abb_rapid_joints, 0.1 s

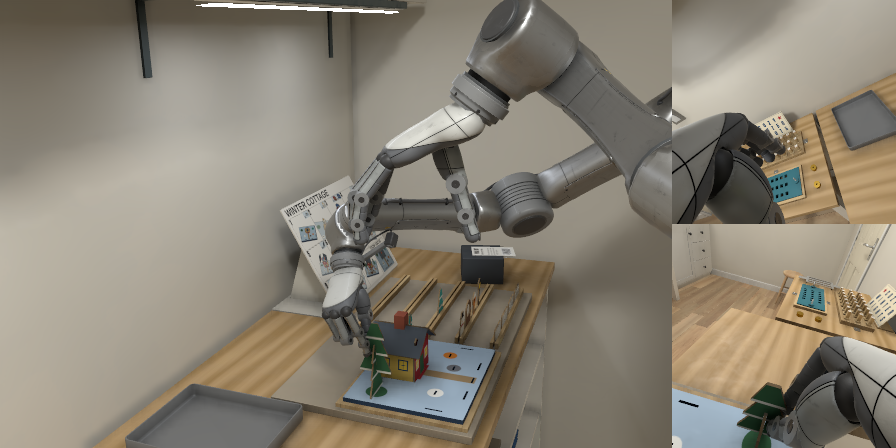R joints 49 23 -29 62 79 -81 -35, 689 -114 918, -34 11 -93, 38 92 -3, 0, tips 17 40 135, 18 55 135, 7 47 72, -11 45 64. L joints 56 66 -35 133 61 -96 68, 589 252 1248, 0 0 -100, -100 0 0, 104, tips 9 10 133, 25 -112 135, 6 -113 135, -11 -113 131. Torso joints 850. Base. Camera 574 996 1465, 14 -95 -27, -99 -13 -3
T_ROB_R: MoveAbsJ [49.0,22.6,-29.2,61.7,78.6,-81.1,-34.9], vmax, fine, tool0;
T_ROB_R: g_MoveTo 0.0;
T_ROB_R: Set_thumb [16.8,40.0,134.6];
T_ROB_R: Set_index [18.3,54.8,135.3];
T_ROB_R: Set_middle [7.0,47.3,71.6];
T_ROB_R: Set_ring [-10.7,44.7,63.5];
T_ROB_L: MoveAbsJ [56.4,66.5,-34.8,133.0,61.4,-96.5,68.2], vmax, fine, tool0;
T_ROB_L: g_MoveTo 103.7;
T_ROB_L: Set_thumb [8.8,10.0,133.1];
T_ROB_L: Set_index [24.9,-112.4,134.9];
T_ROB_L: Set_middle [6.5,-112.6,135.3];
T_ROB_L: Set_ring [-11.3,-113.2,131.3];
Set_torso [850.2];
Set_base [0.0,0.0,0.0];

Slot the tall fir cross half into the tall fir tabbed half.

T_ROB_R: MoveAbsJ [49.0,22.5,-29.2,61.3,78.6,-80.9,-35.2], vmax, fine, tool0;
T_ROB_R: Set_thumb [17.9,47.9,132.0];
T_ROB_R: Set_index [19.0,52.3,134.5];
T_ROB_R: Set_middle [6.9,47.3,72.4];
T_ROB_R: Set_ring [-10.6,44.7,63.5];
Set_base [0.1,0.1,0.0];
